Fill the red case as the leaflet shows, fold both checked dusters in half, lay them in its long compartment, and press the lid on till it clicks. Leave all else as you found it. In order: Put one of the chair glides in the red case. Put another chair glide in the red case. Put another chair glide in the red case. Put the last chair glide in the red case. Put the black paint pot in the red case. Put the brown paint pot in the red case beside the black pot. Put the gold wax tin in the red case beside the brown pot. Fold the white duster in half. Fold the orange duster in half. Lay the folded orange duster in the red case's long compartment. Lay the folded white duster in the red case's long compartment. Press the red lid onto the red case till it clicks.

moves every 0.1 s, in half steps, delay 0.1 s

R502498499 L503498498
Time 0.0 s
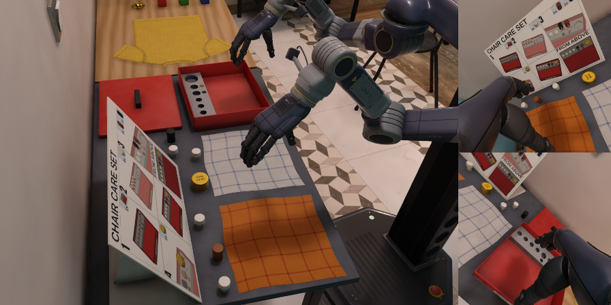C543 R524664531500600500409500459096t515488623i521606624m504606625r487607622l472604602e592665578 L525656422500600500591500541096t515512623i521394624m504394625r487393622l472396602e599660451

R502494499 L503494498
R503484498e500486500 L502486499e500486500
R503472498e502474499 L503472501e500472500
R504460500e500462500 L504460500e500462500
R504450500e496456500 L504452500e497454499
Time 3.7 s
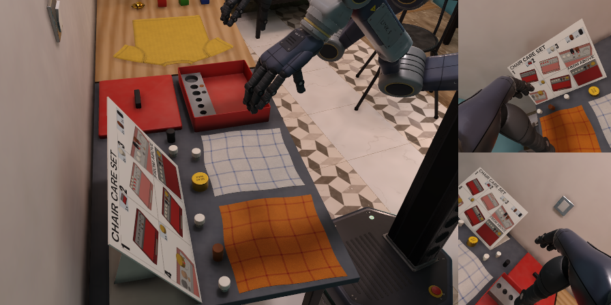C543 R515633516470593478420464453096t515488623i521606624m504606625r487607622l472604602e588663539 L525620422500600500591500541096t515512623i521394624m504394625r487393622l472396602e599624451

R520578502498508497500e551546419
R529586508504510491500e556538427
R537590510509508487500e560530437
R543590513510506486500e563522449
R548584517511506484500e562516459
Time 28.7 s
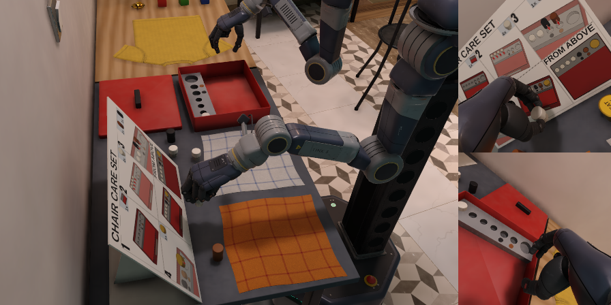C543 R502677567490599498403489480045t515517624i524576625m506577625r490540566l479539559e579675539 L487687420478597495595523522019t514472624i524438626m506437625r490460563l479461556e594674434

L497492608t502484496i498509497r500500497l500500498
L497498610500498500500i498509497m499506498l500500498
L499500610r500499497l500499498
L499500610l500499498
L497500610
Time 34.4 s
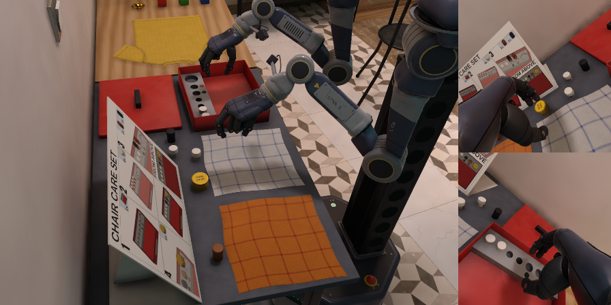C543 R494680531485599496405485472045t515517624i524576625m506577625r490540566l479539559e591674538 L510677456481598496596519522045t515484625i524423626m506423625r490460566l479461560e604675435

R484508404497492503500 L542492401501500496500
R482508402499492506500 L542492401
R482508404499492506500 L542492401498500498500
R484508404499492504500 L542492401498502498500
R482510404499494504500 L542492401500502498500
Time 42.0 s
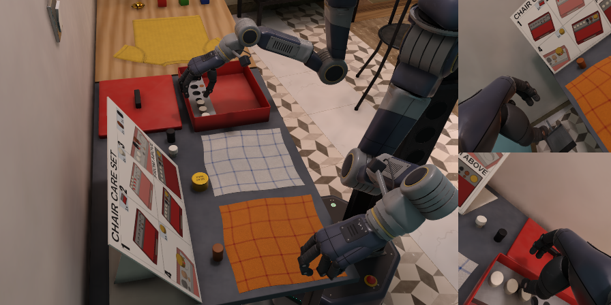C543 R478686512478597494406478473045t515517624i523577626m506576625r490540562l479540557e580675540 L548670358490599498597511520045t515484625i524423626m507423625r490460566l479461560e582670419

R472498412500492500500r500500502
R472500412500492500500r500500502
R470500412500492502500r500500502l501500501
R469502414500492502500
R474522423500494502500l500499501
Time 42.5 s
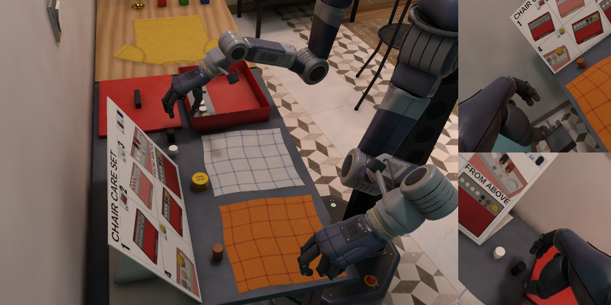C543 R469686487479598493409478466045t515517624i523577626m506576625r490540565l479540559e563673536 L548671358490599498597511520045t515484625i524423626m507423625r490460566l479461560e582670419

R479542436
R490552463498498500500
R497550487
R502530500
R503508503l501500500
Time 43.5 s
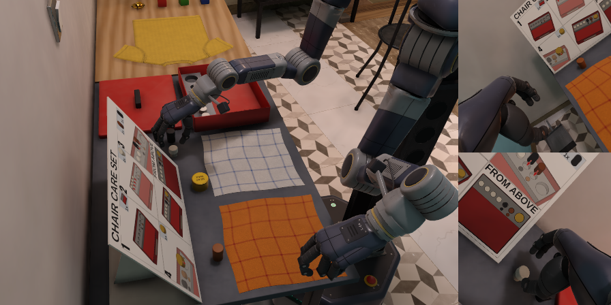C543 R465699474479598492409478464041t515518624i523575626m506575625r490540566l479539560e561672534 L548671358490599498597511520045t515484625i524423626m507423625r490460566l479461560e582670419

R502532502t500504500i500495500m500496500
R503526503t500504500i500495500m500496500
R503516503t500504500i500495500m500496500
R502504502t500504500i500494500m500496500
R502498502500500502500t500504500i500494500m500496500
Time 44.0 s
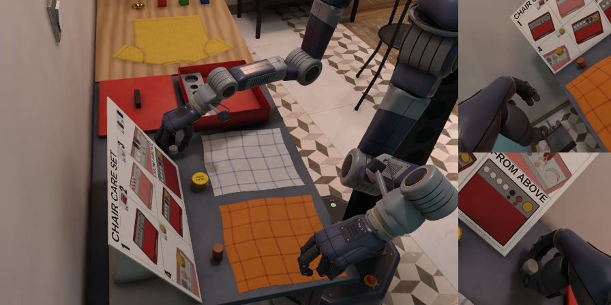C543 R465706475480598492409478464028t515525624i523567626m506568625r490540566l479539560e562672534 L548671358490599498597511520045t515484625i524423626m507423625r490460566l479461560e582670419

Rt500505500i500494500m500496500
Rt500502500m500496500
R500496502t500500499i500499499m500496500
R500480502i500500499m500495500
R502458502m500498500
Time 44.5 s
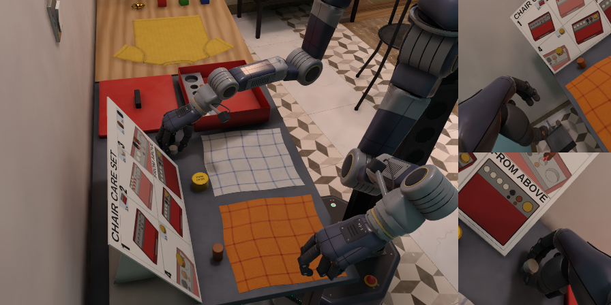C543 R465705475479597492410477464022t515525625i524563626m506563625r490540566l479539560e562672534 L548671358490599498597511520045t515484625i524423626m507423625r490460566l479461560e582670419

R503434505t500508499i500496499m500499499l500500499
R505420513t501514498i499493499m500497498r500500497l500500498
R512428541500502500500t500511498i499494499m500498498l501500497
R518448569t501510498i499494499m500496499r500500497
R524472589500504498500t501511497i499493498m500495498r500500497l501501497
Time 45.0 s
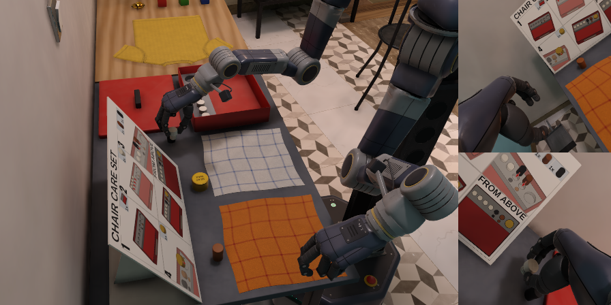C543 R466688481478597492409477465020t515528624i524562626m506563625r490540563l479539557e563672536 L548671358490599498597511520045t515484625i524423626m507423625r490460566l479461560e582670419

R526490600500506498500t501513497i499492498r500500497
R525500602500508500500t501514496m499494497r500500497l500500498
R526500600500508500500t502515496i498492497r500500497l500500498
R526500600500508500500l500500498
R526500600500506500500m500495498r500501498l500501498
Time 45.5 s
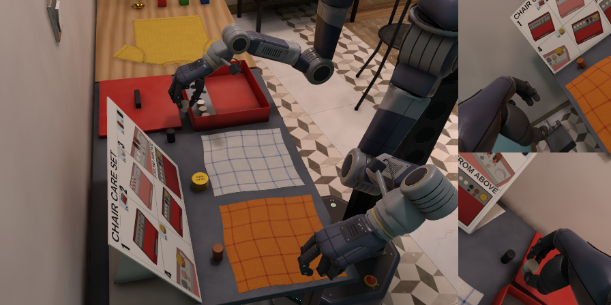C543 R473685507478597493407477470019t515528624i524562625m506562624r490540559l479539554e577675540 L548670358490599498597511520045t515484625i524423626m507423625r490460566l479461560e582670419

R526500600500506498500r500501498l500501498
R525502595500506498500
R522512580500506500500
R518524561r500501499l500501499
R509518533
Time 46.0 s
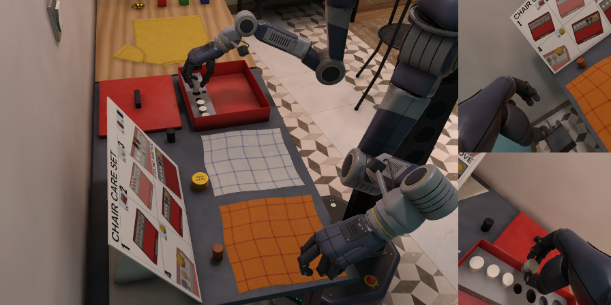C543 R480687532478597494406477476019t515528624i523562625m506562624r490540557l479541552e586675539 L548670358490599498597511520045t515484625i524423626m507423625r490460566l479461560e582670419

hold
Rr499502499
hold
R502502500
R504518499
R507536497
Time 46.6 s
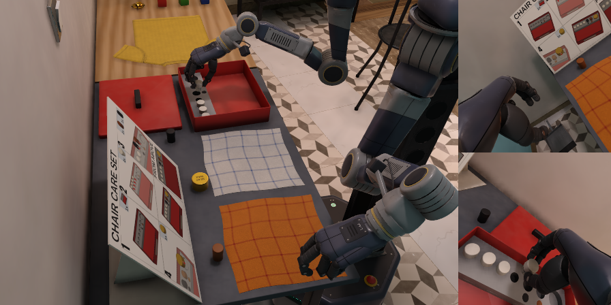C543 R481690534478597494406477476019t515528624i523562625m506562624r490543556l478542551e587675539 L548670358490599498597511520045t515484625i524423626m507423625r490460566l479461560e582670419

R504536499
R502530500
R502522500
R502516500
R500512500
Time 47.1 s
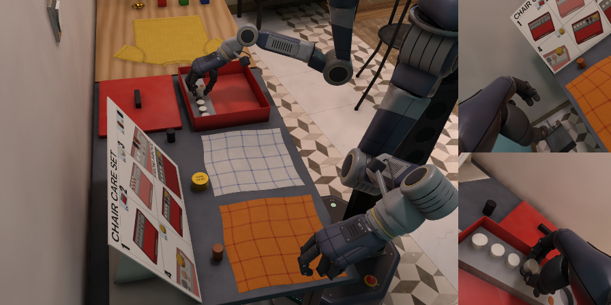C543 R481698534478597494406478476019t515528624i523562625m506562624r490543556l478542551e591674538 L548670358490599498597511520045t515484625i524423626m507423625r490460566l479461560e582670419

R502512500
R502510502
R502508502
hold
hold
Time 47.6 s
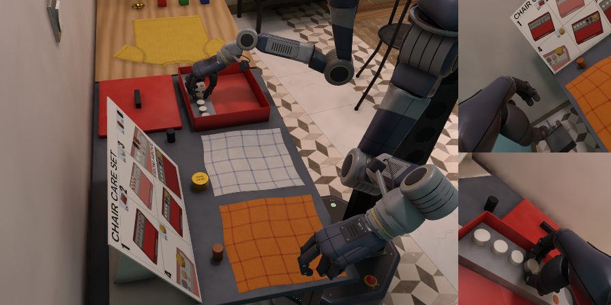C543 R481701534478597494406477476019t515528624i523562625m506562624r490543556l478542551e591674538 L548670358490599498597511520045t515484625i524423626m507423625r490460566l479461560e582670419

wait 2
Rt501511497i499493498m500497499
R502498500t500504499i500498499m500499499
R502494500t500499500i500501500m500501500
R502490500t500498500i500502500m500502500
R502482502t500497500i500503500m500503500
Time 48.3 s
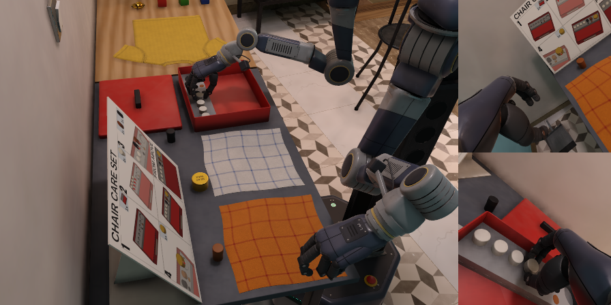C543 R481700534478597494406478476022t515526624i524563625m506563624r490543556l478542551e591674538 L547671358490599498597511520045t515484625i524423626m507423625r490460566l479461560e582670419

R500472500t500496500i500504500m500504500
R494448489t500490500i500512500m500512500r500498504l500499504
R486428468t500492500i500511500m500511501r500499504l500499503
R475446444r500498507l501498506
R465474423500498500500l500499503
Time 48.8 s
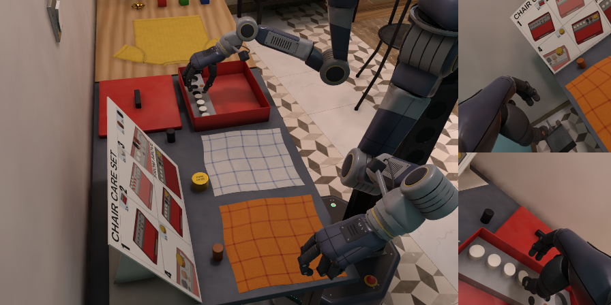C543 R479688529478597494406477476043t514517624i524575625m506575625r490541559l478541554e583675539 L548670358490599498597511520045t515484625i524423626m507423625r490460566l479461560e582670419

R462492412500494500500r500500504l500500503
R462496410500494500500r500500502l500500502
R462498410500494500500r500500502
R462502412500494502500r500500502
R465514417500496502500r500500502l501500501
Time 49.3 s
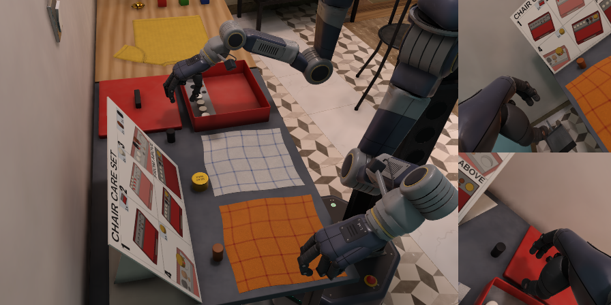C543 R467686504479598494407478471045t514516624i524577625m506576625r490540565l478539558e568674538 L547670358490599498597511520045t515484625i524423626m507423625r490460566l479461560e582670419

R468530428
R481544455
R494550482
R501532496
R502510500
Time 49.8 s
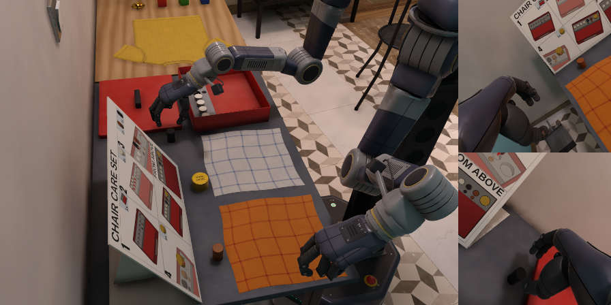C543 R461696491479598494407478470045t514516624i524577625m506576625r490541566l479539559e564673536 L547671358490599498597511520045t515484625i524423626m507423625r490460566l479461560e582670419

R502500502
hold
hold
hold
R501498504
hold
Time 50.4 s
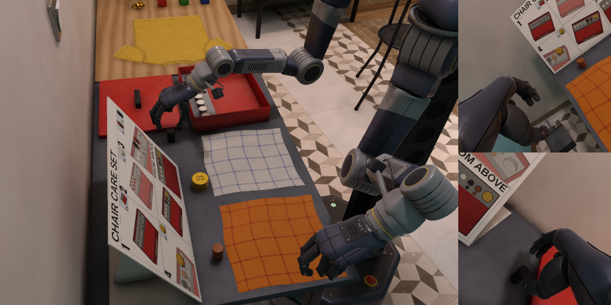C543 R461697491478597493407477470045t514516624i524577625m506576625r490541566l479539559e564673536 L548671358490599498597511520045t515484625i524423626m507423625r490460566l479461560e582670419

hold
hold
R502516502t501505500i500495500m500495500
R503532503500498500500
R503534505t500505500i500495500m500495500
R502526502t500505500i500495500m500495500
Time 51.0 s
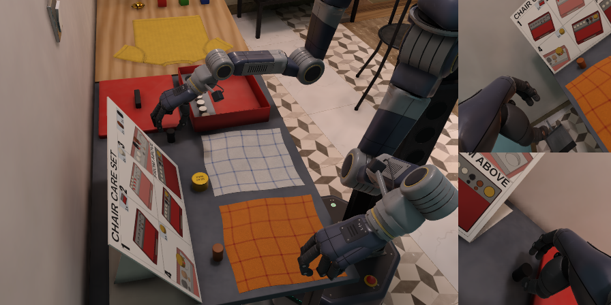C543 R461701491479597493408478469037t515520624i524572625m506572625r490541566l479539559e565673537 L548671358490599498597511520045t515484625i524423626m507423625r490460566l479461560e582670419

R502516502t500504500i500495500m500495500
Rt500504500i500495500m500495500
Rt500504500i500495500m500495500
Rt500505500i500495500m500495500
Rt500505500i500495500m500495500
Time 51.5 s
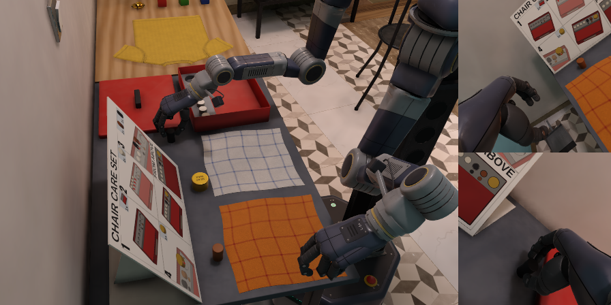C543 R461704491479597493408477469024t515526625i524565625m506565625r490541566l479539559e566673537 L548671358490599498597511520045t515484625i524423626m507423625r490460566l479461560e582670419

R502496500t500500499i500499500m500495500
R502478500m500495500
R502454502t500503499i500498499m500499499
R503428507t501511499i499495499m500498499r500500499e481496504
R506414518t501515498i499494499m500497498r500500497l500500497
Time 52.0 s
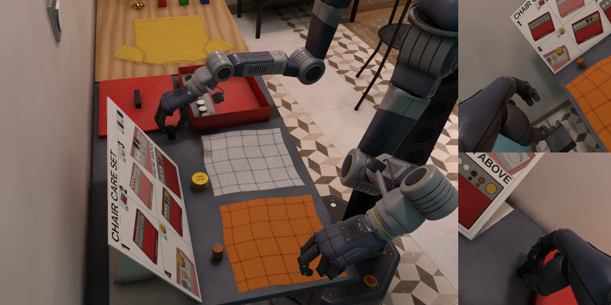C543 R462697491479597493408478469021t515526624i524563625m506560626r490541566l479539559e564673537 L548671358490599498597511520045t515484625i524423626m507423625r490460566l479461560e582670419

R516428548500502500500t501514497m500496498
R526454581t501513496i499492497m500494497r500500497l501500497
R530478598498502500500t501514496i499491497r500500497l501501498
R531494603498504500500t501515496m500493497l501501498
R533500603500506498500m500494498r500500497l500500498
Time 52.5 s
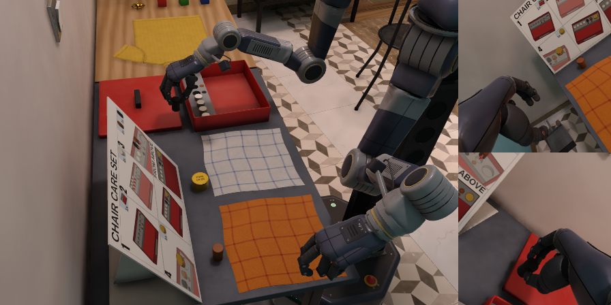C543 R467684510478597493407477471018t515528624i524562625m506560625r490540562l479540555e571674540 L548670358490599498597511520045t515484625i524423626m507423625r490460566l479461560e582670419

R533500605r500500497l500500498
R533500605500504500500t502515496l500500498
R532502601500504500500r500501497l500501498
R527514585500504500500
R521522564
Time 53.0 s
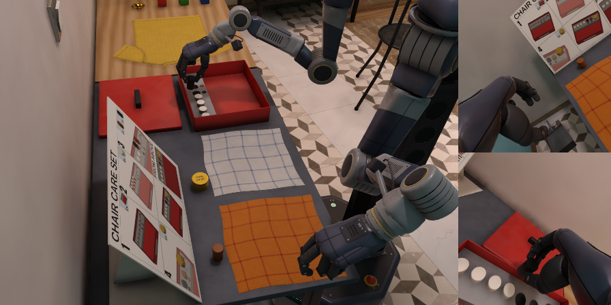C543 R476684538478597494406477475018t515528625i524562625m507560625r490541558l478541552e580675540 L548670358490599498597511520045t515484625i524423626m507423625r490460566l479461560e582670419

R513516535
R504506511r500501499l500501499
hold
hold
hold
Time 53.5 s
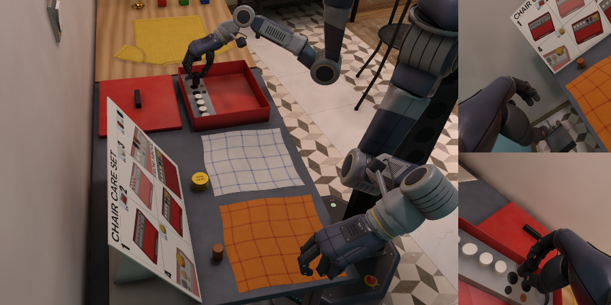C543 R478688544478597494406477476018t515528625i524562625m507560625r490542556l478542551e582675539 L547671358490599498597511520045t515484625i524423626m507423625r490460566l479461560e582670419

hold
R502518500
R502536500
R502538500
R502530500
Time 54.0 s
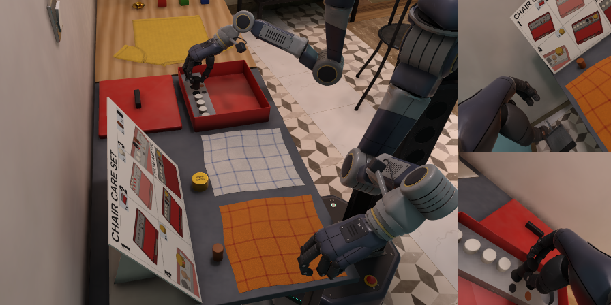C543 R478693544478597494406477476018t515528625i524562625m507560625r490542556l478542551e584675539 L548670358490599498597511520045t515484625i524423626m507423625r490460566l479461560e582670419

R502522500
R502516502t503515496r499501499
R502516502
R502516502
R502512500
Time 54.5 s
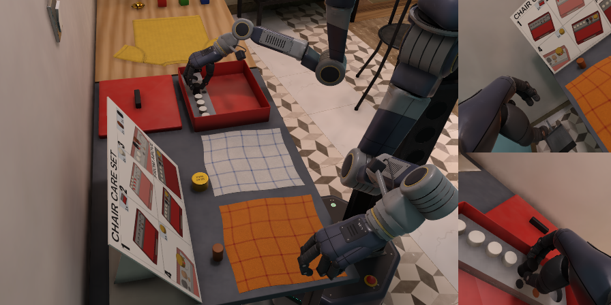C543 R478699544478597494406477476018t516528625i524562625m507560625r490543556l478542551e586675538 L548670358490599498597511520045t515484625i524423626m507423625r490460566l479461560e582670419

R502510500
hold
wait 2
Rt501508498i499496499m500497499
R502496500t500501500i500499500m500499500
R502492500t500498500i500502500m500502500
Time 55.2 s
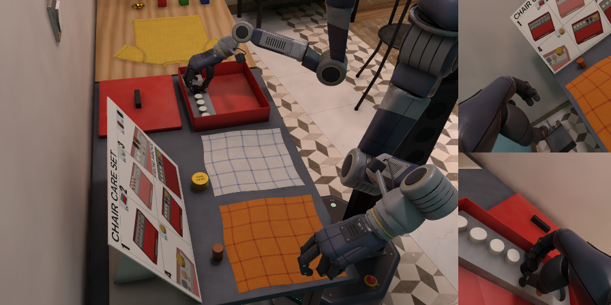C543 R478700544478597494406477476019t516528625i524563625m507560625r489543556l478542551e586675538 L548670358490599498597511520045t515484625i524423626m507423625r490460566l479461560e582670419

R502488500t500497500i500503500m500503500
R502484502t500497500i500504500m500504500
R500474498t500493500i500507500m500510500r500499502l500499501
R504448482t500491500i500511500m500514500r501497503l501498505
R506430462i499509500r500498506l500499504
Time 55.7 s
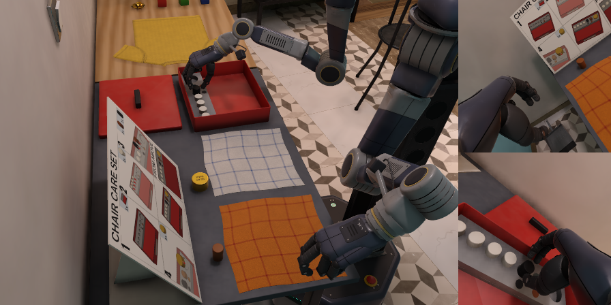C543 R478695543478597494406477476032t515522625i525569626m507568625r490542557l478542551e585675539 L548670358490599498597511520045t515484625i524423626m507423625r490460566l479461560e582670419

R510448433500496498500t500496500r500499504l501498506
R515478409500492498500t500499500
R516494399500488500500r500501504
R516498397500486502500l500500502
R516500399500484500500r500500502
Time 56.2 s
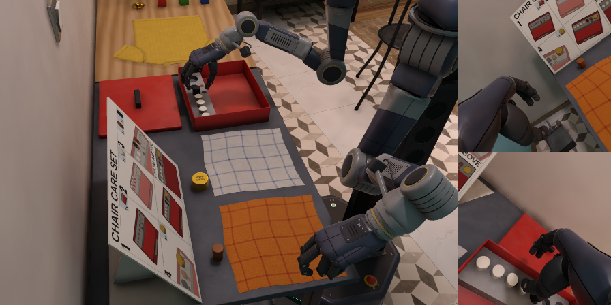C543 R481686521479597493407478469045t515516625i524576626m507577625r490541563l479539558e585675540 L548671358490599498597511520045t515484625i524423626m507423625r490460566l479461560e582670419

R516500399500484500500r500500502
R516500399500486500500
R516498399498486500500r500499501
R516498399498484500500
R517500399500484500500
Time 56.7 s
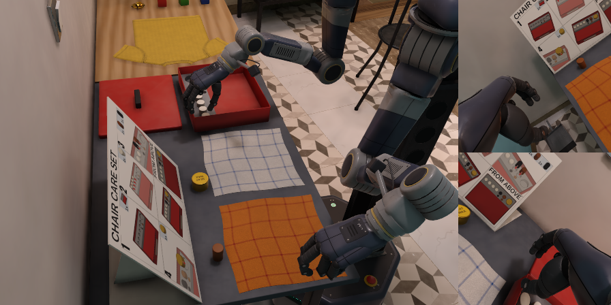C543 R485686492480598490413478456045t515516625i524576626m507577625r490540566l478539559e579675540 L548671358490599498597511520045t515484625i524423626m507423625r490460566l479461560e582670419

R517500399500484502500
R516498399498486502500
R516498399498486500500
R516498399500484500500
R516498399500484500500
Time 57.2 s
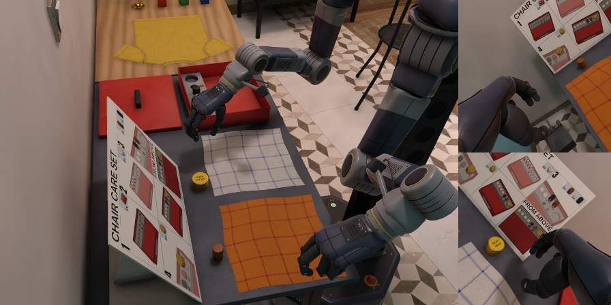C543 R489686463482598488420478444045t515516625i524576626m507577625r490540566l478539559e566673536 L548671358490599498597511520045t515484625i524423626m507423625r490460566l479461560e582670419

R516498399498486500500
R515498401498486502500
R517498399498486502500
R517498399498486500500
R516498399500484500500e452466449
